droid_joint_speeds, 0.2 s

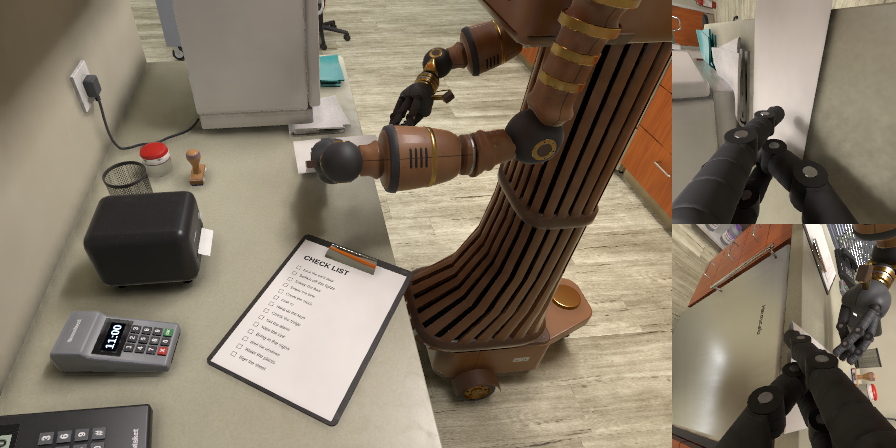R joints -42 -7 113 68 -53 -76, 287 -35 919, 52 74 -42, 51 12 85, 0, tips 0 23 141, 23 9 156, 0 35 158, -23 9 156. L joints 3 2 87 -123 86 93, 478 60 924, 7 -82 -57, -6 57 -82, 0, tips 0 -25 137, 23 -9 155, 0 -33 156, -23 -9 156. Torso joints 931. Camera 539 932 1551, -7 -73 -69, -100 10 0

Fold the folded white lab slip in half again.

[-0.01, 0.00, 0.00, 0.00, 0.00, -0.01, 1.00, 0.000, 0.000, 0.000, 0.000, 0.000, 0.000, 0.000, -0.003, -0.005, 0.000, 0.000, 0.000, -0.01, 0.00, 0.01, 0.00, 0.00, 0.00, 1.00, 0.000, 0.000, 0.000, 0.000, 0.000, 0.000, 0.000, 0.000, 0.000, 0.000, 0.000, 0.000, 0.000]
